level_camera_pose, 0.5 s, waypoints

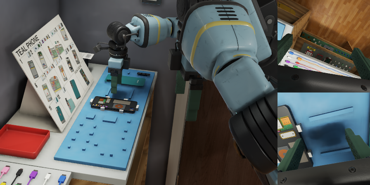R -37 690 1415, 0 100 0, 16 0 99, 77. L 129 409 784, 0 100 0, 10 0 -99, 110. Base. Camera 744, 3 45 89, 100 -7 0
R491673604500600500516500599077 L532602446500600500510500401110 B500500500

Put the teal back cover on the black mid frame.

R501674632500600500516500599082
